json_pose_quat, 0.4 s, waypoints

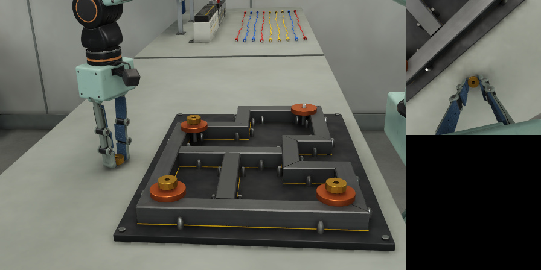R 615 -46 874, 0 0 -100, 41 91 0, 29. Base. Camera 318 793 1251, 13 -92 -37, -99 -13 -5
{"arm": {"position": [0.615, -0.046, 0.874], "rotation": [0.001, 0.210, 0.978, 0.000], "gripper": 0.029}, "base": [0.000, 0.000, 0.000]}

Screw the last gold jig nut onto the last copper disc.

{"arm": {"position": [0.616, -0.046, 0.890], "rotation": [0.002, 0.217, 0.976, 0.001], "gripper": 0.000}}
